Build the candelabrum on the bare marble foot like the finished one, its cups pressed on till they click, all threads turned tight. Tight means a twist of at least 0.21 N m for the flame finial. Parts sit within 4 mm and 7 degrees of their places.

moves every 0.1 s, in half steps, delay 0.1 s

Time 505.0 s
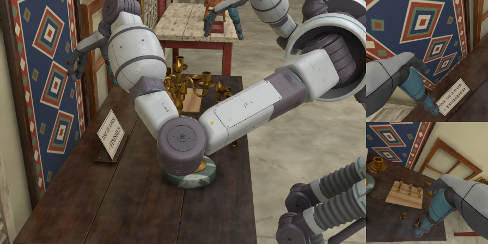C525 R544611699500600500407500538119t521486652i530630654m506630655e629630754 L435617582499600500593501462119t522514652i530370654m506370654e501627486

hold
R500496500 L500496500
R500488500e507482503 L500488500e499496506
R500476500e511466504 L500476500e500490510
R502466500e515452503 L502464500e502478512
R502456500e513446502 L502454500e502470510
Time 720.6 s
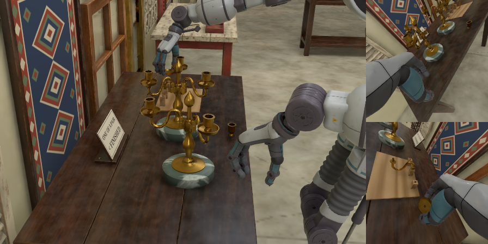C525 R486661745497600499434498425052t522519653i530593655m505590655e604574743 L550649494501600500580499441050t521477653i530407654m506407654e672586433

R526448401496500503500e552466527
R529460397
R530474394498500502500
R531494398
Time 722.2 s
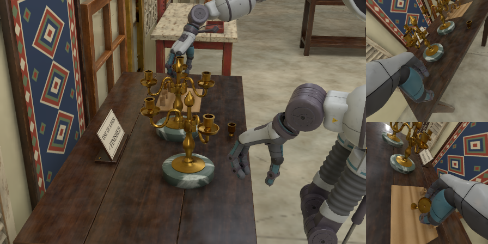C525 R501652701494600499433495426052t522519653i530593655m505590655e622564751 L550649494501600500580499441050t521477653i530407654m506407654e672586433

R517516482
R505512495
hold
hold
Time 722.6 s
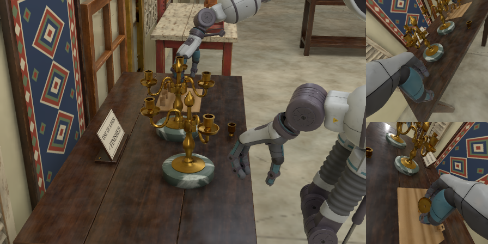C525 R506655697493600499434494425052t522519653i530593655m505590655e625564751 L550649494501600500580499441050t521477653i530407654m506407654e672586433

hold
hold
hold
R498502500
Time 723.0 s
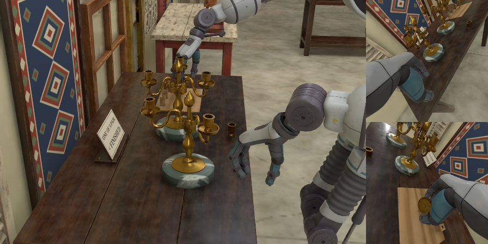C525 R506655697493600499434494425052t522519653i530593655m505590655e625564751 L550649494501600500580499441050t521477653i530407654m506407654e672586433

R498504500
R498508500t502513499i499493499m501495499
R498508500
R500510500
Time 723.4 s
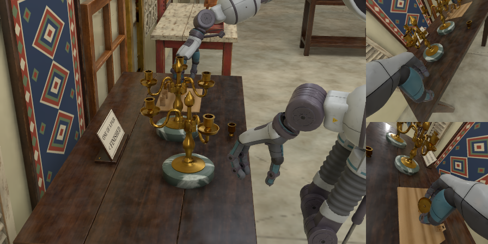C525 R506656697493600499434494425052t522519653i530593655m506590655e625564751 L550649494501600500580499441050t521477653i530407654m506407654e672586433

R500508500
hold
hold
R500498500
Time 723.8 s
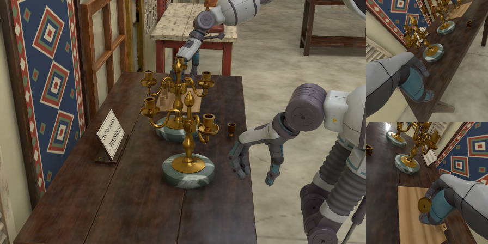C525 R506657697493600499434494425052t523519653i529593655m506590655e624565751 L550649494501600500580499441050t521477653i530407654m506407654e672586433

hold
Rt500513499
R500500500
R500504500
R500508500
R500510500
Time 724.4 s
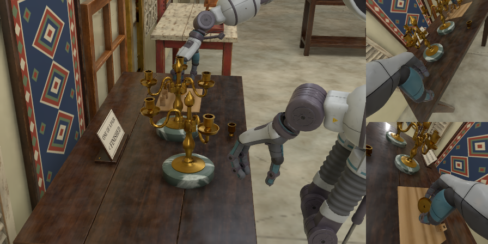C525 R506658697493600499434494425052t522519654i529593655m506590655e624566751 L550649494501600500580499441050t521477653i530407654m506407654e672586433

R500510500
R500508498
hold
hold
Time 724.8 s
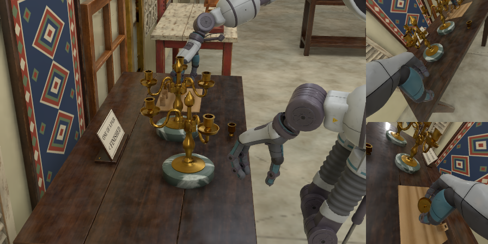C525 R506659697493600499434494425052t522519654i529593655m506590655e624566751 L550649494501600500580499441050t521477653i530407654m506407654e672586433

R500502500
hold
hold
hold
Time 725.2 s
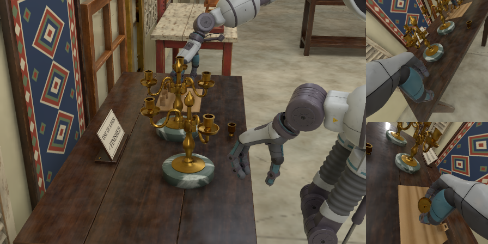C525 R506659697493600499434494425052t522519654i529593655m506590655e624566751 L550649494501600500580499441050t521477653i530407654m506407654e672586433

hold
Rt500507499i500496499m500497499
R500502498500502502500t500501500i500499500m500499500
R500502498500500502500t500499500i500501500m500501500
R500500500500498500500
Rt500499500i500502500m500502500
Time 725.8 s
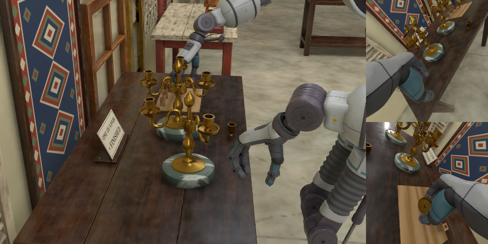C525 R506660696492600499433494426054t522517654i529593655m506590655e624566751 L550649494501600500580499441050t521477653i530407654m506407654e672586433

R500496500500502500500i500502500
R502480500500504500500t500495500i500505500m500505500
R507460497500506500500t500494500i500507500m500511500
R529444482500516500500i500507500m500511500
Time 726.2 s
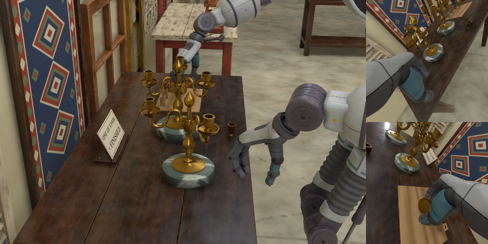C525 R506658696493600499433494426058t522516654i529596655m506593655e624566751 L550649494501600500580499441050t521477653i530407654m506407654e672586433

R554440461500528498500t500498500
R569450446502534498500t500501500
R569464438500536498500
R568480430500536498500e544496504
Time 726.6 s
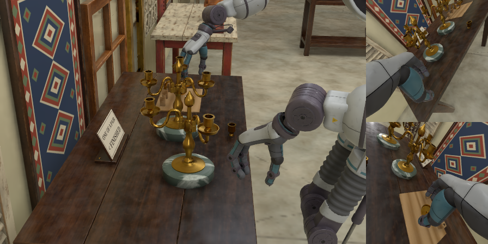C525 R516647689494600501420496440071t522512654i529603655m506604655e635556754 L550649494501600500580499441050t521477653i530407654m506407654e672586433

R563488425500536498500e533512500
R564496418499536496500e518522497
R562500409498538498500e505536493
R560506401498540498500e491560485
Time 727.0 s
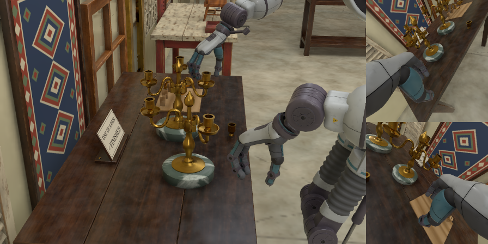C525 R528645676496600502409497458070t522513654i529603655m506604655e639557754 L550649494501600500580499441050t521477653i530407654m506407654e672586433

R557514393500542498500
R548518391500544498500
R541526388500544498500
R535532387500544498500
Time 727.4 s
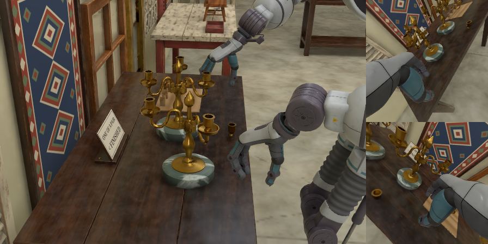C525 R539647655497600502401497486070t522513654i529603655m506604655e636574750 L550649494501600500580499441050t521477653i530407654m506407654e672586433

R529538384500542498500e446664400
R524542383500542498500e445662382
R515544389500540498500
R511548398499536496500
